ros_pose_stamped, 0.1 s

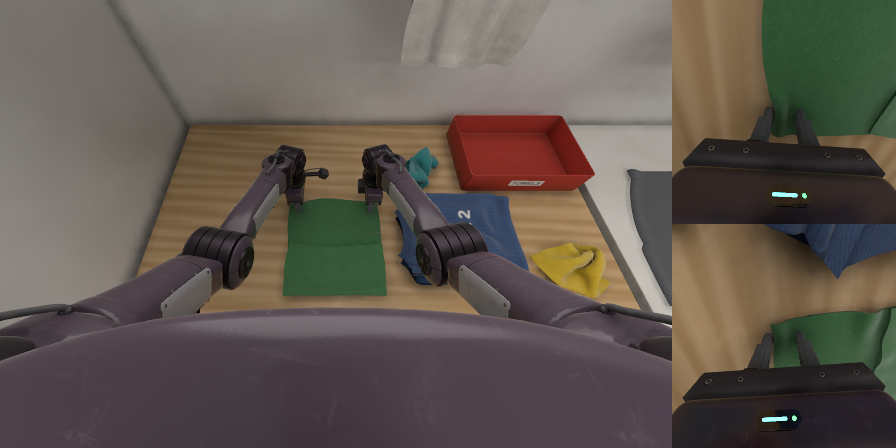R 592 -112 14, -6 -1 -100, -100 -1 6, 34. L 590 122 14, -6 0 -100, -100 0 6, 32. Base. Head 0 62. Camera 119 0 767, 47 0 -88, 0 -100 0
right_pose: {position: {x: 0.5918, y: -0.1121, z: 0.0142}, orientation: {x: 0.710, y: -0.704, z: -0.018, w: 0.021}}
right_gripper: {position: 0.0340}
left_pose: {position: {x: 0.5902, y: 0.1219, z: 0.0142}, orientation: {x: 0.708, y: -0.706, z: -0.020, w: 0.020}}
left_gripper: {position: 0.0316}
base: {forward: 0.0000, left: 0.0000, turn_left: 0.000}
head: {pan: 0.001, tilt: 1.082}

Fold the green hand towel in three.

right_pose: {position: {x: 0.5917, y: -0.1128, z: 0.0108}, orientation: {x: 0.707, y: -0.707, z: -0.018, w: 0.022}}
right_gripper: {position: 0.0310}
left_pose: {position: {x: 0.5899, y: 0.1218, z: 0.0109}, orientation: {x: 0.708, y: -0.706, z: -0.018, w: 0.017}}
left_gripper: {position: 0.0286}
base: {forward: 0.0002, left: 0.0000, turn_left: 0.000}
head: {pan: 0.001, tilt: 1.079}
